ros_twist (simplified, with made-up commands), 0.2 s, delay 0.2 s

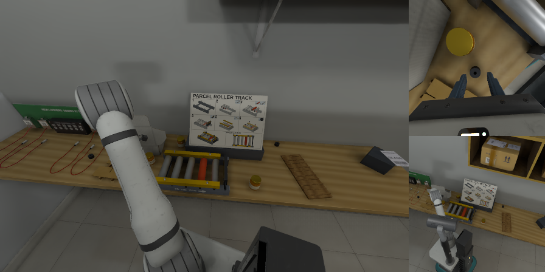R 483 -329 62, -3 -4 -100, -82 57 0, 44. Base. Head -70 39. Camera -48 69 698, 26 -73 -63, -94 -34 0

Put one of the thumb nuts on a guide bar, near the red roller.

twist: {linear: {x: 0.004, y: 0.000, z: 0.000}, angular: {x: 0.00, y: 0.00, z: 0.00}}
gripper: {position: 0.044}
cmd_vel: {linear: {x: 0.000, y: 0.000}, angular: {z: 0.00}}
head: {pan: 0.00, tilt: 0.00}
